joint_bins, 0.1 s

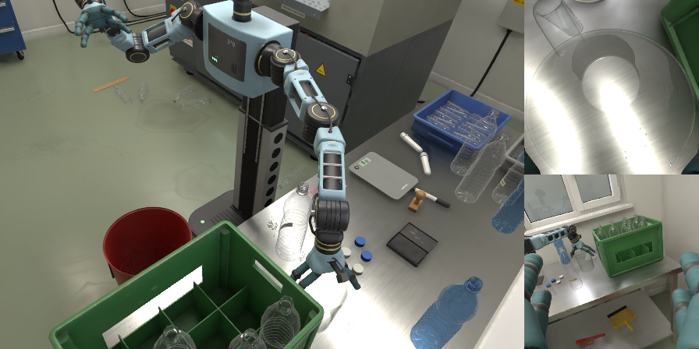R joints 42 38 -4 112 -72 69 -105, 478 -119 1358, 27 96 -7, 94 -28 -20, 112, tips 19 -66 131, 19 66 131, -19 66 131, -19 -66 131. L joints 78 69 -80 30 -97 72 -66, 436 749 1024, 12 22 -97, 88 -47 0, 112, tips 19 84 120, 19 -85 119, -19 -85 119, -19 86 119. Torso joints 794. Camera 930 939 1834, -56 -48 -68, -72 69 10

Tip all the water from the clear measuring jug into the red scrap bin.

128 128 128 128 128 128 128 255 128 128 128 128 128 128 128 128 128 128 128 128 130 129 128 130 127 130 129 255 128 128 128 128 128 128 128 129 128 128 128 128 128
